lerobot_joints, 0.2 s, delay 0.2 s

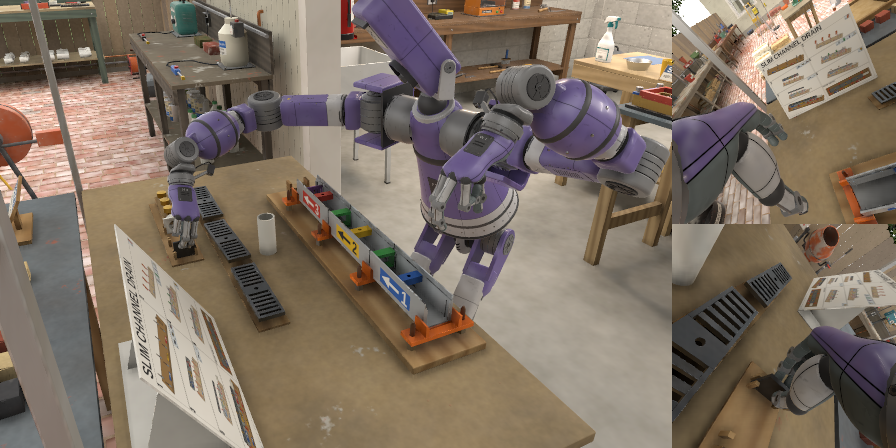R joints 116 61 -97 69 124 -53 -80, 610 -358 49, 26 -10 -96, 36 93 0, 11, tips 15 34 124, 24 60 125, 6 60 125, -10 40 66. L joints 149 74 -83 106 93 -88 24, 477 324 318, 0 0 -100, -98 17 0, 78, tips 15 0 124, 24 -93 125, 6 -93 125, -10 -40 66. Torso joints 395. Base. Camera 1193 735 728, -63 -61 -47, -69 72 0
{"right_j1.pos": 116.3, "right_j2.pos": 60.9, "right_j3.pos": -96.7, "right_j4.pos": 68.8, "right_j5.pos": 123.6, "right_j6.pos": -53.2, "right_j7.pos": -79.5, "right_grip.pos": 11, "right_thumb_x.pos": 14.9, "right_thumb_y.pos": 34.1, "right_thumb_z.pos": 124.4, "right_index_x.pos": 23.7, "right_index_y.pos": 60.0, "right_index_z.pos": 125.2, "right_middle_x.pos": 6.1, "right_middle_y.pos": 59.9, "right_middle_z.pos": 124.9, "right_ring_x.pos": -9.8, "right_ring_y.pos": 40.4, "right_ring_z.pos": 66.1, "left_j1.pos": 148.9, "left_j2.pos": 73.8, "left_j3.pos": -83.4, "left_j4.pos": 105.9, "left_j5.pos": 93.3, "left_j6.pos": -87.7, "left_j7.pos": 23.9, "left_grip.pos": 81, "left_thumb_x.pos": 15.2, "left_thumb_y.pos": -0.3, "left_thumb_z.pos": 124.5, "left_index_x.pos": 23.6, "left_index_y.pos": -93.3, "left_index_z.pos": 125.4, "left_middle_x.pos": 6.3, "left_middle_y.pos": -93.3, "left_middle_z.pos": 125.3, "left_ring_x.pos": -9.9, "left_ring_y.pos": -40.5, "left_ring_z.pos": 66.3, "t1.pos": 394.5, "forward.pos": 0.0, "left.pos": 0.0, "turn_left.pos": 0.0}

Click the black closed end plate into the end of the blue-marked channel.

{"right_j1.pos": 116.3, "right_j2.pos": 60.8, "right_j3.pos": -96.7, "right_j4.pos": 68.8, "right_j5.pos": 123.6, "right_j6.pos": -53.3, "right_j7.pos": -79.5, "right_grip.pos": 0, "right_thumb_x.pos": 14.9, "right_thumb_y.pos": 41.8, "right_thumb_z.pos": 124.5, "right_index_x.pos": 23.8, "right_index_y.pos": 52.2, "right_index_z.pos": 125.4, "right_middle_x.pos": 6.1, "right_middle_y.pos": 53.7, "right_middle_z.pos": 125.0, "right_ring_x.pos": -9.8, "right_ring_y.pos": 40.5, "right_ring_z.pos": 66.7, "left_j1.pos": 148.9, "left_j2.pos": 73.8, "left_j3.pos": -83.4, "left_j4.pos": 105.9, "left_j5.pos": 93.3, "left_j6.pos": -87.7, "left_j7.pos": 23.9, "left_grip.pos": 82, "left_thumb_x.pos": 15.4, "left_thumb_y.pos": -0.3, "left_thumb_z.pos": 124.5, "left_index_x.pos": 23.6, "left_index_y.pos": -93.5, "left_index_z.pos": 125.3, "left_middle_x.pos": 6.3, "left_middle_y.pos": -93.5, "left_middle_z.pos": 125.3, "left_ring_x.pos": -9.9, "left_ring_y.pos": -40.6, "left_ring_z.pos": 65.5, "t1.pos": 394.5, "forward.pos": 0.1, "left.pos": 0.0, "turn_left.pos": 0.0}
